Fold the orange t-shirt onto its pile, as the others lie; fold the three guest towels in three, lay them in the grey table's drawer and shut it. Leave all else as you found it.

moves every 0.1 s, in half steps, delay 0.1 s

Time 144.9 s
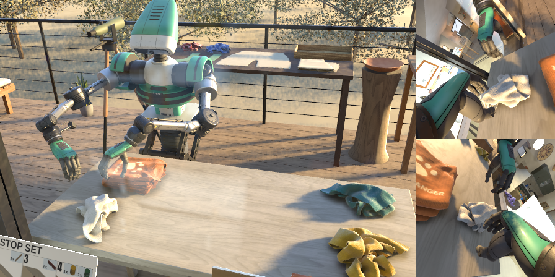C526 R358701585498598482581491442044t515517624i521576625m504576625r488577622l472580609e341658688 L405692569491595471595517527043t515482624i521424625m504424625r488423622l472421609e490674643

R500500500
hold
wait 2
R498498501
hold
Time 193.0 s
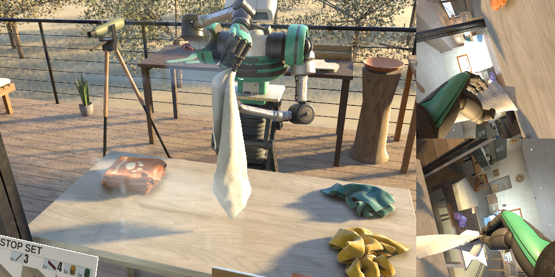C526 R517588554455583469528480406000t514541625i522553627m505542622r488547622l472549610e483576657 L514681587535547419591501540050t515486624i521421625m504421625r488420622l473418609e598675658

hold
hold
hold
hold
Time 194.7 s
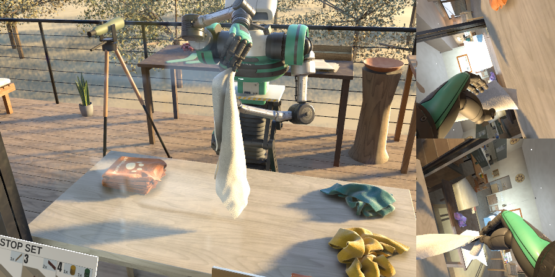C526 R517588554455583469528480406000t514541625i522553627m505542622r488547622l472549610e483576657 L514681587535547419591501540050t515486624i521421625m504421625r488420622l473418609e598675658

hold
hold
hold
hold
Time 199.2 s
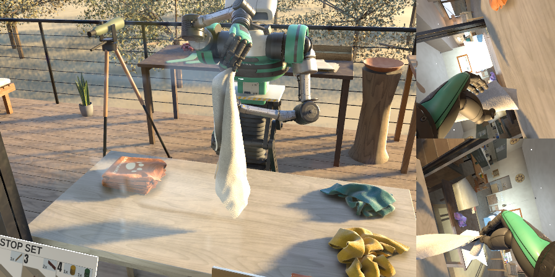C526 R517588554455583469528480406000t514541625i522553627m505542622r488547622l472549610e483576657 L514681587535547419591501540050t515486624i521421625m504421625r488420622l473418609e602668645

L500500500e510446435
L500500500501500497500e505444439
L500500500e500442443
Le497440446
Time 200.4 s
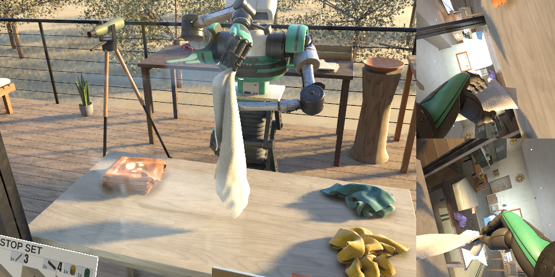C526 R517588554455583469528480406000t514541625i522553627m505542622r488547622l472549610e483576657 L513680587539547421589502545059t515490624i521416625m504416625r488415622l473413609e599646624

R504500505 L491494503501490502500
R504500505 L491494503501490504500
R504498505 L488494502501488504500
R506498504 L486492503499488504500
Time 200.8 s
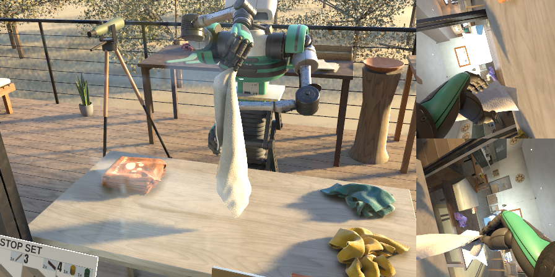C526 R518588555455583469528480406000t514541625i522553627m505542622r488547622l472549610e483576657 L511679588544549425585503552059t515490624i521416625m504416625r488415622l473413609e594647625

R506498504 L486492503499486504500
R506498506 L488492502499484504500
R507498508 L487492500501484504500
R507500508 L485492501502484506500
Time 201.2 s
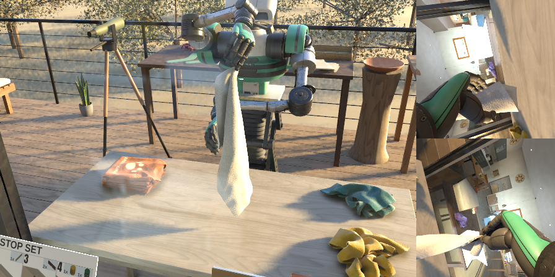C526 R519588556455583469528480406000t514541625i522553627m505542622r488547622l472549610e483576657 L509678588550550430579506560059t515490624i521416625m504416625r488415622l473413609e589648626

R507500508 L486492503500482506500
R509498508e501490504 L488492502500480506500
R510498509 L489494499500478506500
R512498511 L489494497500478506500
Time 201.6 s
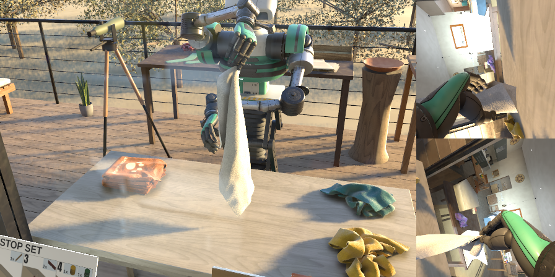C526 R521588557454583469528480406000t514541625i522553627m505542622r488547622l472549610e482575657 L506677589557553438570508571059t515490624i521416625m504416625r488415622l473413609e581648628

R512500511 L491496497500478506500
R512500511 L494496496500476506500
R512500511 L496498495501476508500e465484503
R512498511 L496498493503476508500e468474498
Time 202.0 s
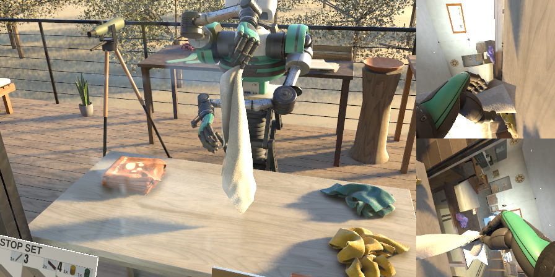C526 R523588560455583469528480406000t514541625i522553627m505542622r488547622l472549610e482574658 L505676588565557449556511582059t515490624i521416625m504416625r488415622l473413609e573648632

R515498512 L496496489500478506500e468472498
R515498512 L496496489500478506500e468472500
R513498513 L498498488500478506500e471474501
R513500513 L497498486502480506500e473476503
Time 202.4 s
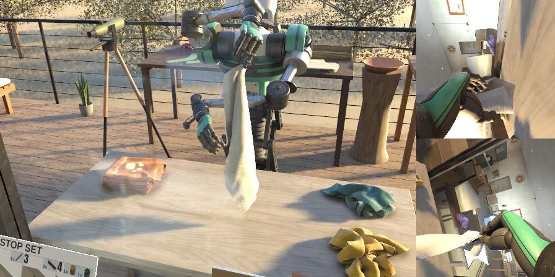C526 R526588562454583469528480406000t514541625i522553627m505542622r488547622l472549610e483574658 L504676587569560461540513591059t515490624i521416625m504416625r488415622l473413609e566642631

R512500511 L497498486502482506500e474478504
R512500511 L497498486500482506500e475480506
R512498511 L497498486500484506500e477482508
R512498511 L498500488501486504500e477484508
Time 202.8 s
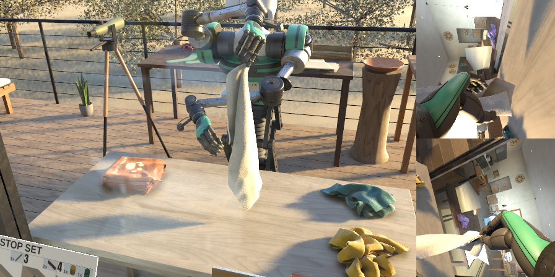C526 R529588565454583469527480406000t514541625i522553627m505542622r488547622l472549610e483573658 L504676584572564472525514596059t515490624i521416625m504416625r488415622l473413609e559637633

R511498509 L498498488501486504500e478484510
R510500509 L500500487499486504500e480486509
R509498508 L500498487499488504500e484484508
R509500508 L501500489499490504500e484486508
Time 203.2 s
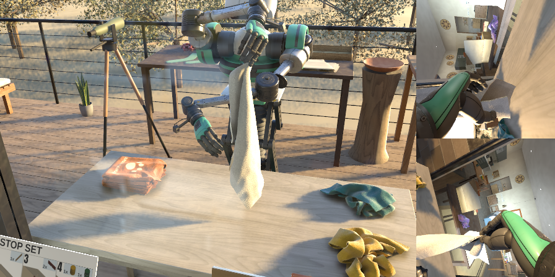C526 R531588566454583469528480406000t514541625i522553627m505542622r488547622l472549610e484573658 L504676582572566479516514598059t515490624i521416625m504416625r488415622l473413609e555634634

R509498508 L501500491501490504500e486488509
R506498506 L501500491501492502500
R506500506 L499498492501494502500
R506500504 L500498494499494503500
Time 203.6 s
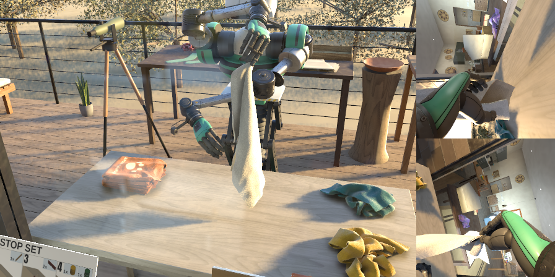C526 R532588567454583469527480406000t514541625i522553627m505542622r488547622l472549610e484572659 L504677580572567484509514599059t515490624i521416625m504416625r488415622l473413609e552631636

R504498505 L501498496499494503500
R503498503 L501500496501496502500
hold
hold
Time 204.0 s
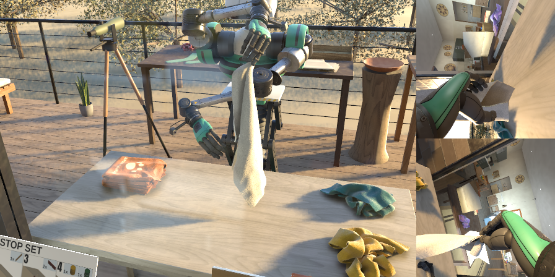C526 R533588568454583469528480406000t514541625i522553627m505542622r488547622l472549610e484572659 L504676579572569487505514599059t515490624i521416625m504416625r488415622l473413609e550630638

hold
hold
hold
hold
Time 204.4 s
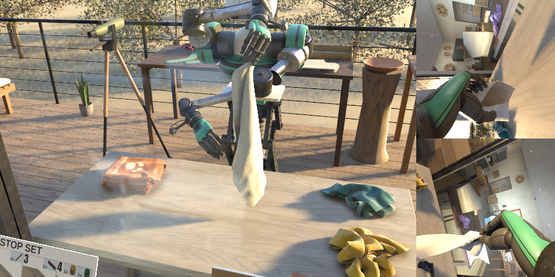C526 R533588568454583469528480406000t514541625i522553627m505542622r488547622l472549610e484572659 L504676579572569487505514599059t515490624i521416625m504416625r488415622l473413609e550630638

hold
hold
hold
hold
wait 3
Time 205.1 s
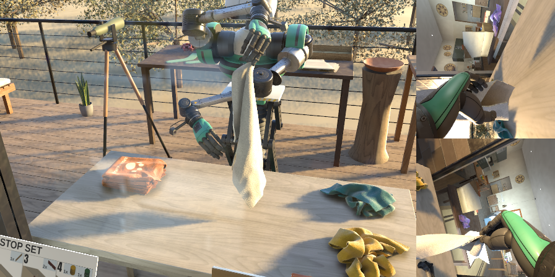C526 R533588568454583469528480406000t514541625i522553627m505542622r488547622l472549610e484572659 L504677579572569487505514599059t515490624i521416625m504416625r488415622l473413609e550630638

hold
hold
hold
hold
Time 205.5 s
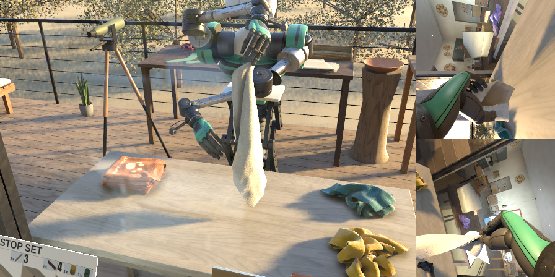C526 R533588568454583469528480406000t514541625i522553627m505542622r488547622l472549610e484572659 L504677579572569487505514599059t515490624i521416625m504416625r488415622l473413609e550630638

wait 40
L504502501
L509506501
L515510501
L519514500
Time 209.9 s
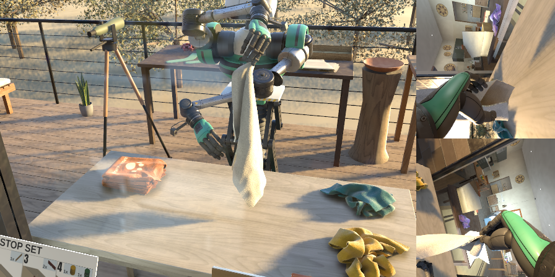C526 R533588568454583469528480406000t514541625i522553627m505542622r488547622l472549610e484572659 L506678579572569487505514599059t515490624i521416625m504416625r488415622l473413609e552632636

L522520501
L524522502
L527522504
L527522504
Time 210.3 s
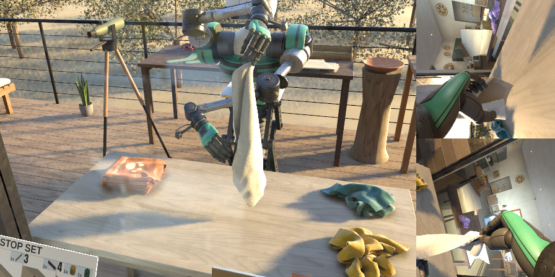C526 R533588568454583469528480406000t514541625i522553627m505542622r488547622l472549610e484572659 L511682579571569486505514599059t515490624i521416625m504416625r488415622l473413609e558636633

L527522504
L526520502
L524520502
L522518503
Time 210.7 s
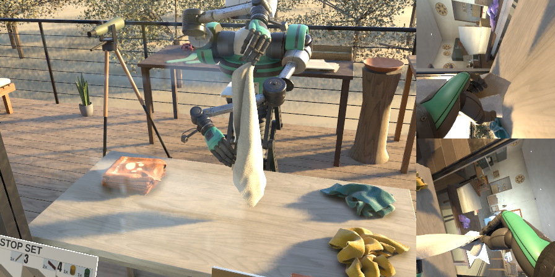C526 R533588568454583469528480406000t514541625i522553627m505542622r488547622l472549610e484572659 L515686579571569486505514599059t515490624i521416625m504416625r488415622l473413609e563638631

L518514502
L515512501
L511510501
L506506500
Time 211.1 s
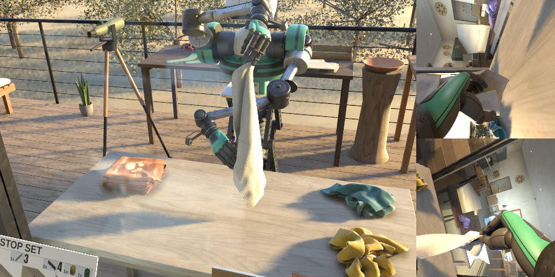C526 R533588568454583469528480406000t514541625i522553627m505542622r488547622l472549610e484572659 L519690580571569486505514599059t515490624i521416625m504416625r488415622l473413609e567641630

L504502501
hold
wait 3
L502500499t500494500i500505500m500505500r500505500l500504500
L506500500
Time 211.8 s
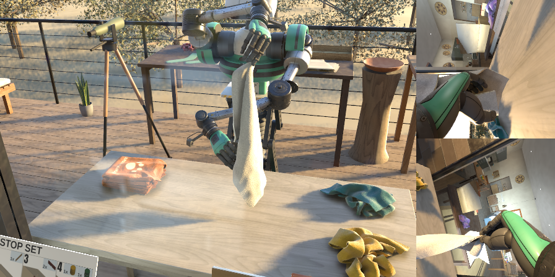C526 R533588568454583469528480406000t514541625i522553627m505542622r488547622l472549610e484572659 L520690580572569487505514599059t515490624i521416625m504416625r488415622l473413609e568641630

L511500501t500494500i500505500m500505500r500505500l500504500
L511500501t500496500i500505500m500505500r500505500l500504500
L510500499t500496500i500505500m500505500r500505500
L508500499i500505500m500505500r500505500l500504500
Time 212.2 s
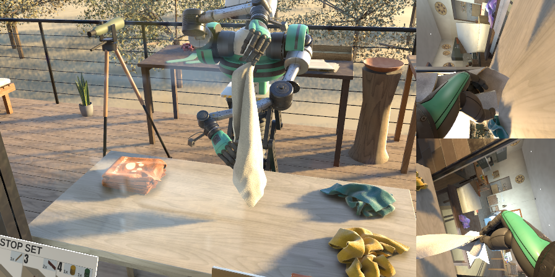C526 R533588568454583469528480406000t514541625i522553627m505542622r488547622l472549610e484572659 L522690580571569487505514599047t515484624i521422625m504422625r488421622l473419610e570642629

L504500501t500496500i500505500m500505500r500505500l500503500
Lt500496500i500505500m500505500r500505500l500504500
Lt500496500i500505500m500505500r500505500l500503500
Lt500496500i500505500m500505500r500505500l500504500
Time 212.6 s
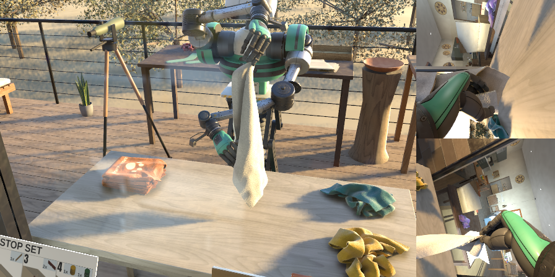C526 R533588568454583469528480406000t514541625i522553627m505542622r488547622l472549610e484572659 L523691580571569487505514599036t515480624i521429625m504429625r488428622l473423610e571642629

Lt500496500i500505500m500505500r500505500l500504500
Lt500496500i500505500m500505500r500505500l500504500
Lt500496500i500505500m500505500r500505500l500504500
Lt500496500i500505500m500505500r500505500l500505500
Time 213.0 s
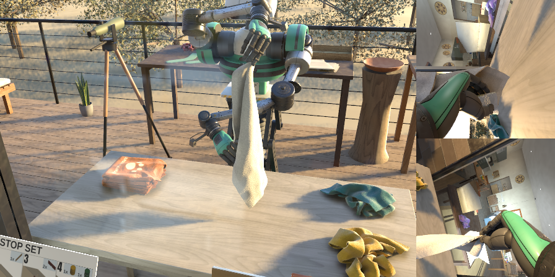C526 R533588568454583469528480406000t514541625i522553627m505542622r488547622l472549610e484572659 L523691580572569487505514599025t515475624i521435625m504435625r488434622l472428610e571642629

Lt500496500i500505500m500505500r500505500l500505500
Lt500495500i500505500m500505500r500505500l500506500
Lt500495500i500505500m500505500r500505500l500506500
Lt500495500i500505500m500506500r500505500l500506500
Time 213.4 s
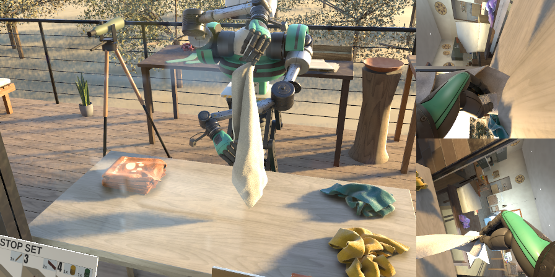C526 R533588568454583469528480406000t514541625i522553627m505542622r488547622l472549610e484572659 L523691580572569487505514599014t515470624i521441625m504441626r488440622l472435610e571642629

Lt500495500i500505500m500506500r500505500l500506500
Lt500495500i500505500m500506500r500505500l500506500
Lt500495500i500506500m500506500r500505500l500506500
Lt500494500i500506499m500505500r500506500l500506500
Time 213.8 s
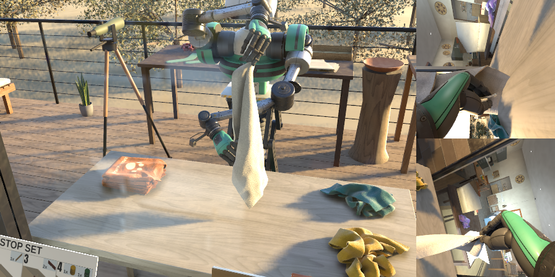C526 R533588568454583469528480406000t514541625i522553627m505542622r488547622l472549610e484572659 L523691580572569487505514599002t515465625i521447626m504449626r488447622l472443610e571642629

Lt500492499i500506498m500504499l500506500
Lt500488496i499507497m501505497l501505499
Lt502472489i498515494m501510495
Lt505460479i497523489m502514492
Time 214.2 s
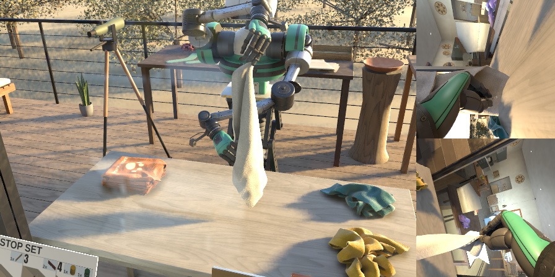C526 R533588568454583469528480406000t514541625i522553627m505542622r488547622l472549610e484572659 L523691580572569487505514599000t515464625i521449626m504450627r488452622l472450609e571642629

Lt506457476i498525487m502514492
hold
hold
hold
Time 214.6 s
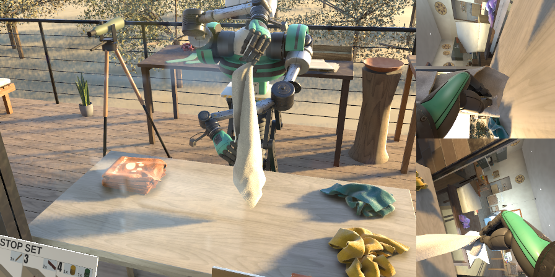C526 R533588568454583469528480406000t514541625i522553627m505542622r488547622l472549610e484572659 L523690580571569487505514599000t516462625i521449626m502452626r488453622l473451609e571642629

hold
hold
hold
hold
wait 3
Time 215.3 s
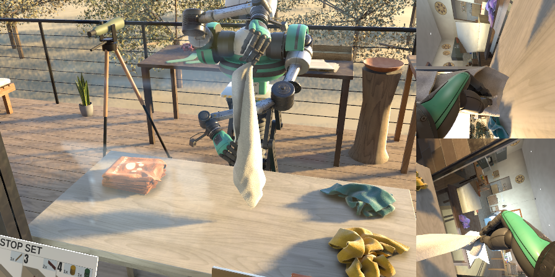C526 R533588568454583469528480406000t514541625i522553627m505542622r488547622l472549610e484572659 L523691580571569487505514599000t516462625i521449626m502452626r488453622l473451609e571642629

hold
hold
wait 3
R499498503 L505496503500502500500
R494498502502498499500 L508494506502504499500
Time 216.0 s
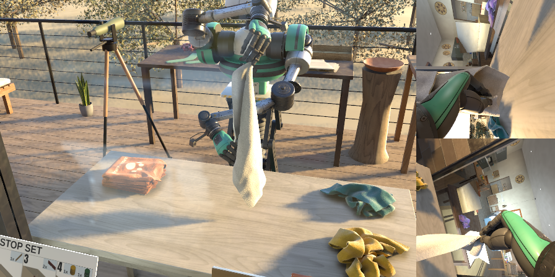C526 R533588568454583469528480406000t514541625i522553627m505542622r488547622l472549610e484572659 L523690580571569486506514599000t516462625i521449626m502452626r488453622l473451609e572642628

R492498503502496499500 L513494506504508499500
R489500504502496499500 L515494508504510499500
R484500503502494499500 L520492510504512499500
R482500504504492499500 L523488511506514498500
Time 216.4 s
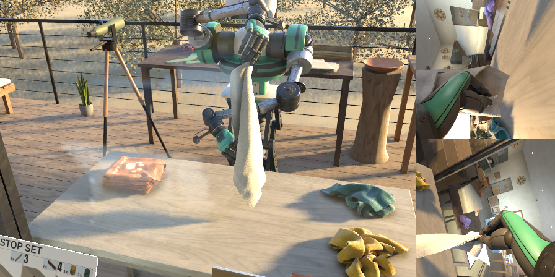C526 R531588569456584468531481407000t514541625i522553627m505542622r488547622l472549610e480572659 L526689581571569483513511598000t516462625i521449626m502452626r488453622l473451609e578642626

R479502505504492499500 L525484513508518497500i497526487e550490479
R477504506504492499500 L527482512508520497500
R472504505504490499500 L531480511508522497500
R470502506504490499500 L534478508509524497500t505458476
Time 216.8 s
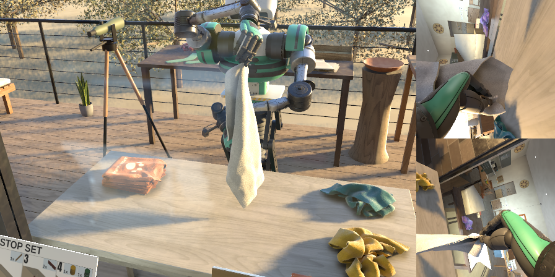C526 R527589569459585468536483408000t514541625i522553627m505542622r488547622l472549610e476574660 L531686583569569477526507596000t516463625i521449626m503453626r488453622l473451609e587641623

R466504505506488498500 L536476507510526499500
R464508506506488498500e458508514 L537472504512528498500
R460508507505488496500 L539470502511528496500
R458508508506488498500 L537468498511528496500
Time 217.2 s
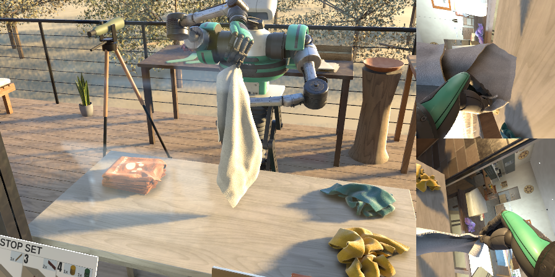C526 R518591571463587467544486412000t515541625i522553627m505542622r488547622l472549610e465576663 L540680584564570467547498588000t516462625i521449626m503453626r488453622l473451609e605636619

R458512508506486498500 L536468494512530498500
R458514508506484498500 L537466490512532498500
R456516508508484497500 L537464485511534496500
R452522508508484497500 L536462482511534496500
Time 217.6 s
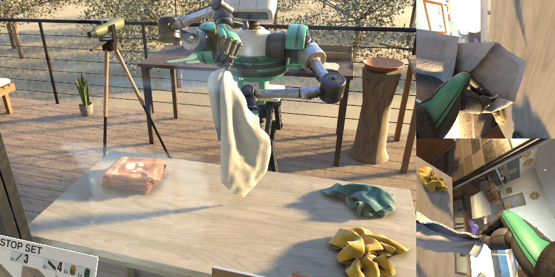C526 R509594572468589467554489416000t515541625i522553627m505542622r488547622l472549610e456581666 L547672581557571458567490574000t516462625i521449626m503453626r488453622l473451609e621630620

R450528508508482497500 L535458478512534498500
R448532509507482496500 L535456473514534497500e570456519
R448536509507482496500 L534454470514534497500e564454521
R448538507508484497500 L532456468512534498500
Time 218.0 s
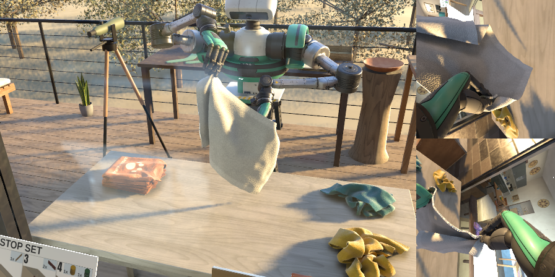C526 R500600574474591468563490423000t515541625i522553627m505542622r488547622l472549610e449586669 L554665577548574452581483556000t516462625i521449626m503453626r488453622l473451609e632624623

R449538506508484497500 L529456467512534498500
R452540508508482497500e473524520 L527458468514534497500
R454542507508484497500 L523458467512534498500
R456540506506484498500 L519460468511532496500t504459477
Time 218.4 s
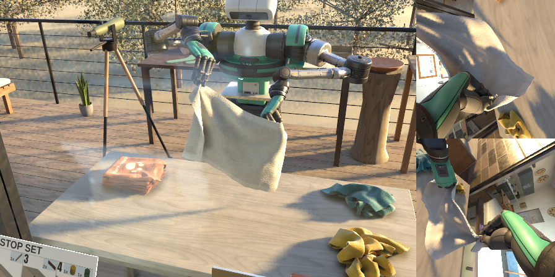C526 R488610576481593470573493432000t515541625i522554627m505542622r488547622l472549610e441594674 L559655569535578448593477529000t517461625i521449626m503453626r488453622l473451609e643616628

R458538506506486498500 L515462470509528497500
R460540505506486498500 L513464468510526499500
R463538504506488498500 L511468469508524499500
R465538503506488498500 L508468468508524499500
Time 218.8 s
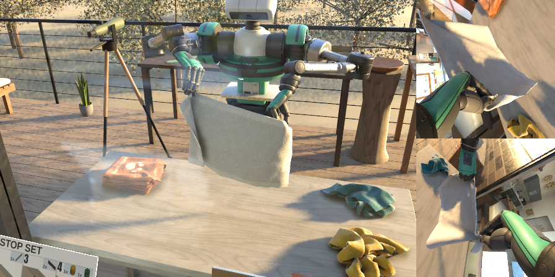C526 R481617577485595471579494439000t515542625i522554627m505542622r488547622l472549610e439598676 L562648563527581448596475511000t517461625i521448626m503453626r488453622l473451609e644613628

R470538504506490498500 L506470468508522497500
R470536504504490499500 L507474470508520497500
R472532503504490499500 L505478471506518498500
R474530504504492499500 L506480473506514498500
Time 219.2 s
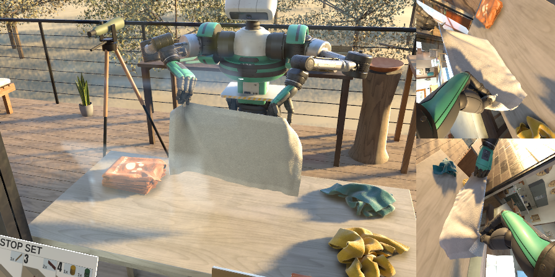C526 R474626577489596474584495446000t515543624i522555627m505543622r488547622l472549610e437604677 L562641556519584448596473491000t517461625i521448626m503453626r488453622l474449609e640611625

R478528503503494501500 L504482475506512498500
R480526503503494501500m501494497 L504482475504512499500
R480522503503494501500 L505484477504510499500
R480522503504494499500 L506488479504508501500
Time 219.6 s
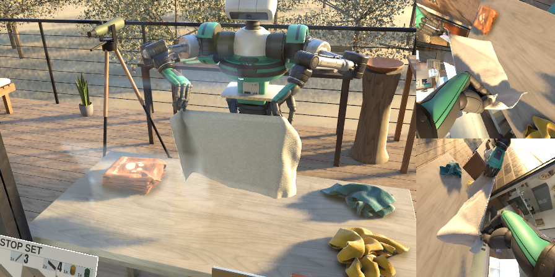C526 R471631578491596474587495451000t515547623i523558628m504541622r488547622l472549610e436607678 L562638551514585450594472480000t517461625i522448626m503453626r488453622l475447610e635610622

R482518504 L506490481504506501500
R486516503503498501500t505533479 L505492484503504501500
R486514503503498503500 L506494487502502499500
R488512502503498501500 L509494489
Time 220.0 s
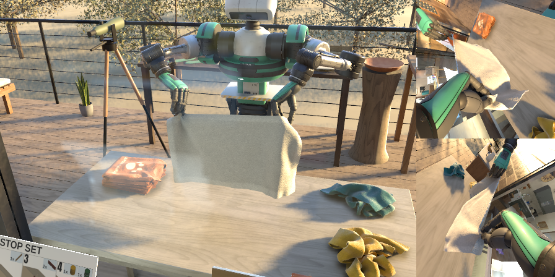C526 R469635578493597476588495453000t515555620i523561628m505539621r488547622l472549610e436609678 L561636548511586451592472473000t517461625i522448626m503453626r488452622l475446610e631609620

Rt505526483e497494505
Rt506521486 L500500500501498502500
hold
L500498500
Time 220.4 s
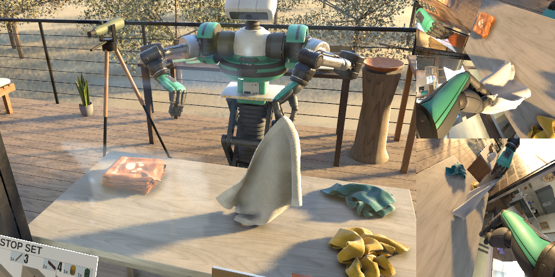C526 R468636578493597476588495453000t513559618i522552626m505539621r488547622l472549610e436608678 L562636547512587451593473474000t517461625i522448626m503453626r488452622l474451609e631609620

Rt502487506i499497499m499511504r500504500l501504500 L500498500l499501500
hold
Rt502488505
Rt501494502i499492498m499508504
